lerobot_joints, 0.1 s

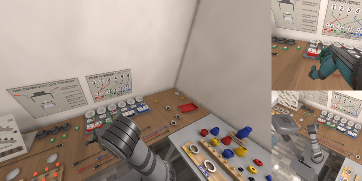R joints -49 25 -16 130 16 -28 48, 457 257 111, 22 57 -79, 96 -28 7, 13, tips 14 20 91, 14 56 92, 5 36 62. Torso joints 566. Base. Camera 19 123 756, 75 -34 -57, -42 -91 0
{"j1.pos": -49.4, "j2.pos": 25.4, "j3.pos": -15.9, "j4.pos": 130.1, "j5.pos": 15.8, "j6.pos": -27.7, "j7.pos": 48.5, "grip.pos": 17, "thumb_x.pos": 14.5, "thumb_y.pos": 20.2, "thumb_z.pos": 90.7, "index_x.pos": 14.4, "index_y.pos": 55.9, "index_z.pos": 91.6, "middle_x.pos": 5.5, "middle_y.pos": 36.4, "middle_z.pos": 62.4, "t1.pos": 566.3, "forward.pos": 0.0, "left.pos": 0.0, "turn_left.pos": 0.0}

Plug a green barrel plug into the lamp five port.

{"j1.pos": -53.5, "j2.pos": 29.1, "j3.pos": -12.7, "j4.pos": 125.1, "j5.pos": 13.0, "j6.pos": -23.6, "j7.pos": 47.9, "grip.pos": 14, "thumb_x.pos": 14.7, "thumb_y.pos": 22.3, "thumb_z.pos": 90.7, "index_x.pos": 14.6, "index_y.pos": 56.2, "index_z.pos": 91.3, "middle_x.pos": 5.5, "middle_y.pos": 36.6, "middle_z.pos": 61.6, "t1.pos": 566.2, "forward.pos": 0.3, "left.pos": -0.2, "turn_left.pos": 0.0}
